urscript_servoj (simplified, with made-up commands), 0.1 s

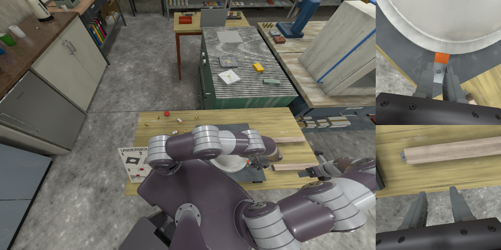R joints 34 72 -1 72 0 37 106, 480 -470 154, 0 0 -100, 65 -76 0, 42. L joints -51 68 25 46 0 41 -48, 379 -206 114, -1 1 -100, 99 -15 -1, 21. Torso joints 919. Base. Head 34 60. Camera -1 33 941, 41 28 -87, 56 -83 0
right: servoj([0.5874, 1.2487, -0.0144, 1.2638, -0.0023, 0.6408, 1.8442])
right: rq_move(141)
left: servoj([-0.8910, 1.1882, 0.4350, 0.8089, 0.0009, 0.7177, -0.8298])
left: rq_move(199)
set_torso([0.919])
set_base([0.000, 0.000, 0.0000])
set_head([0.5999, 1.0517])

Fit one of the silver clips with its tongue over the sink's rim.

right: servoj([0.5880, 1.2506, -0.0152, 1.2614, -0.0016, 0.6430, 1.8430])
left: servoj([-0.8902, 1.2741, 0.4159, 0.7544, 0.0019, 0.7000, -0.8305])
left: rq_move(255)
set_base([0.000, 0.000, -0.0001])
set_head([0.5985, 1.0515])
